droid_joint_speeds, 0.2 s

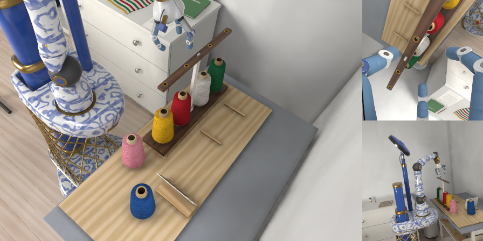R joints -36 -6 1 86 1 83 -147, 366 236 1233, 22 18 -96, -97 -4 -23, 79, tips 0 -48 147, 41 24 147, -41 24 147. Torso joints 487. Base. Camera 797 -308 1794, -33 47 -82, 75 66 8

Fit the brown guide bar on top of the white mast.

[0.01, -0.12, -0.01, 0.08, 0.03, -0.06, -0.02, 0.44, 0.000, 0.000, 0.000, 0.000, 0.000, 0.000, 0.000, 0.000, 0.000, 0.000, 0.000, 0.000, 0.00]
